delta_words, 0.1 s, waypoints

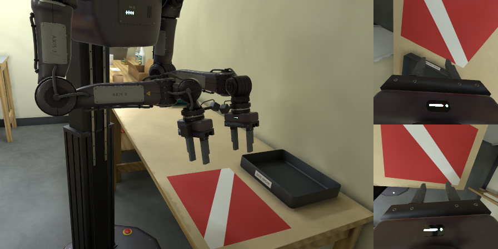R 71 388 737, 22 96 -18, 62 -28 -73, 50. L 226 388 843, 17 96 -21, -62 27 73, 50. Base. Camera 1346, 3 36 93, 100 -9 0

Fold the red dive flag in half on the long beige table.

R left 7 down 38 near 12 tipaway 5 cw 7 tipleft 4 L right 24 down 37 near 19 tipaway 6 cw 7 tipleft 3 B500500500
